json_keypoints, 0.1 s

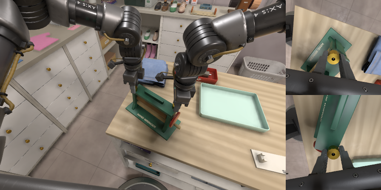R 444 -99 163, 0 0 -100, 100 -4 0, 29. L 528 89 163, 0 0 -100, 99 -16 0, 28. Base. Camera 127 8 589, 65 7 -76, 10 -99 0
{"right": {"points": [444.3, -98.8, 283.1, 419.8, -98.3, 163.1, 469.0, -100.2, 163.1]}, "left": {"points": [527.6, 89.3, 283.2, 551.5, 85.0, 163.2, 503.7, 92.7, 163.1]}, "base": [0.0, 0.0, 0.000]}

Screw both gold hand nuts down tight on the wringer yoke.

{"right": {"points": [444.5, -99.0, 283.1, 424.9, -98.0, 163.1, 464.1, -100.8, 163.1]}, "left": {"points": [527.9, 89.4, 283.0, 546.7, 84.9, 163.0, 508.9, 92.7, 163.0]}}
